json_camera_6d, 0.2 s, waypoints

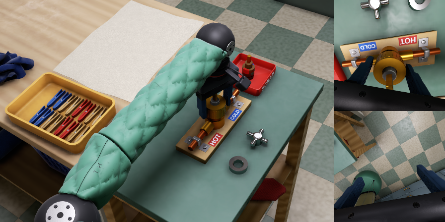R 578 -388 1181, 8 68 73, 80 -48 36, 110. L 122 -11 1178, 8 68 73, -84 44 -32, 65. Base. Camera 943, -8 -68 -73
{"right": {"position": [0.578, -0.388, 1.181], "rotation": [-0.600, -0.555, 0.576, 0.797, -0.483, 0.364], "gripper": 0.110}, "left": {"position": [0.122, -0.011, 1.178], "rotation": [0.539, 0.588, -0.603, -0.839, 0.440, -0.322], "gripper": 0.065}, "base": [0.000, 0.000, 0.000]}

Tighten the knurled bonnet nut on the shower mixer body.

{"right": {"position": [0.578, -0.388, 1.181], "rotation": [-0.600, -0.555, 0.577, 0.797, -0.482, 0.364], "gripper": 0.110}, "left": {"position": [0.123, -0.011, 1.178], "rotation": [0.872, 0.309, -0.380, -0.484, 0.666, -0.569], "gripper": 0.065}, "base": [0.000, 0.000, 0.000]}
